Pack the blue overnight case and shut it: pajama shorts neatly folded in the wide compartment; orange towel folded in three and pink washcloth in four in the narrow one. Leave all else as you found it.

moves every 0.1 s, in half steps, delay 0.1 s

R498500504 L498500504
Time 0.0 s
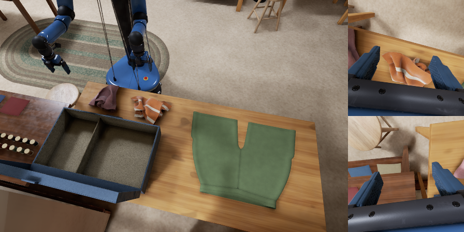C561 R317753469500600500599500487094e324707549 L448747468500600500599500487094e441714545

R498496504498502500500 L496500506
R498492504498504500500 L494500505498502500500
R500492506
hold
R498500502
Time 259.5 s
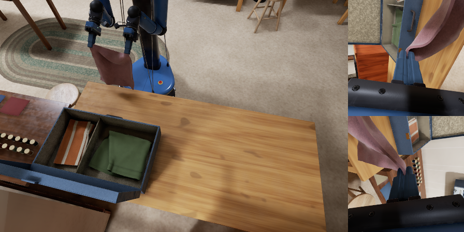C561 R373718485481553418487415448003e373748587 L429719472480553417512585551003e469748565

hold
hold
hold
hold
hold
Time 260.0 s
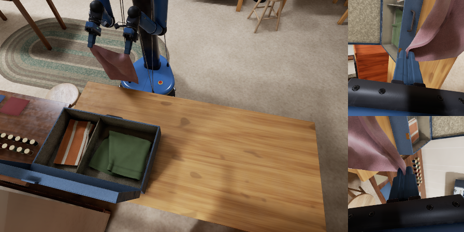C561 R373718485481553418487415448003e373748587 L429719472480552417512585551003e469748565

hold
hold
hold
hold
hold
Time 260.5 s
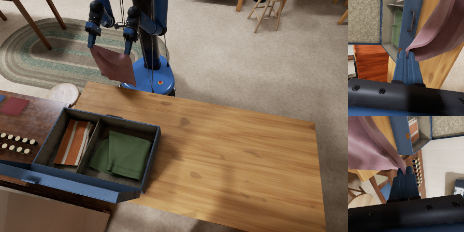C561 R373718485481553418487415448003e373748587 L429719472480553417512585551003e469748565

hold
hold
hold
hold
hold
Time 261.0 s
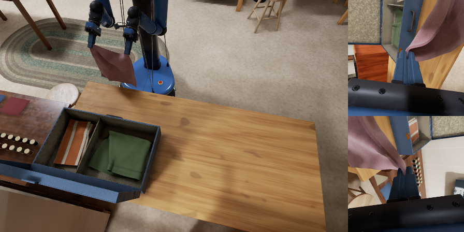C561 R373719485481553418487415448003e373748587 L429719472480553417512585551003e469748565

hold
hold
hold
hold
hold
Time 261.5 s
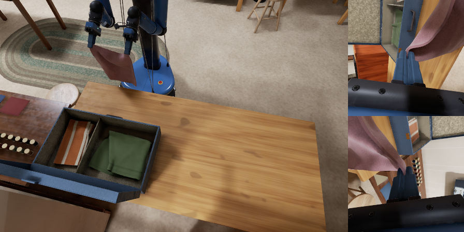C561 R373719485481553418487415448003e373748587 L429719472480553417512585551003e469748565

hold
hold
hold
hold
hold
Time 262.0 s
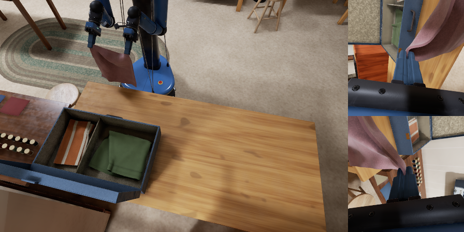C561 R373719485481553418487415448003e373748587 L429719472480553417512585551003e469748565

hold
hold
hold
hold
hold
